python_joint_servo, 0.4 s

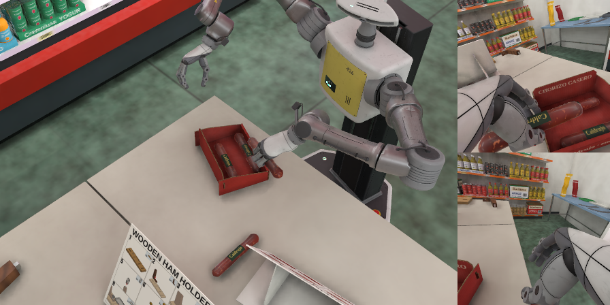R joints 124 92 -122 119 -108 37 -89, 584 -281 163, 23 42 -88, 94 -34 9, 47, tips 14 20 134, 25 82 135, 6 82 135, -12 83 131. L joints 92 78 -75 121 -102 53 -104, 549 131 156, 2 -36 -93, -100 7 -5, 26, tips 15 -27 134, 25 -69 136, 6 -70 135, -12 -69 131. Torso joints 604. Base. Camera 1235 1050 1512, -33 -55 -76, -86 51 0
right.servo_j([2.167, 1.613, -2.123, 2.084, -1.881, 0.652, -1.550])
right.gripper.move(0.047)
right.move_thumb(0.014, 0.020, 0.134)
right.move_index(0.025, 0.082, 0.135)
right.move_middle(0.006, 0.082, 0.135)
right.move_ring(-0.012, 0.083, 0.131)
left.servo_j([1.598, 1.353, -1.310, 2.113, -1.787, 0.934, -1.823])
left.gripper.move(0.026)
left.move_thumb(0.015, -0.027, 0.134)
left.move_index(0.025, -0.069, 0.136)
left.move_middle(0.006, -0.070, 0.135)
left.move_ring(-0.012, -0.069, 0.131)
torso.move(0.604)
base.move(0.000, 0.000, 0.000)

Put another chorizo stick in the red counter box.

right.servo_j([2.168, 1.615, -2.123, 2.086, -1.882, 0.651, -1.549])
right.move_thumb(0.013, 0.019, 0.134)
right.move_index(0.024, 0.082, 0.135)
right.move_middle(0.006, 0.083, 0.135)
left.servo_j([1.658, 1.029, -1.324, 1.995, -1.896, 1.008, -1.660])
left.gripper.move(0.011)
left.move_thumb(0.014, -0.055, 0.125)
left.move_index(0.024, -0.053, 0.131)
left.move_middle(0.006, -0.063, 0.132)
left.move_ring(-0.012, -0.064, 0.129)
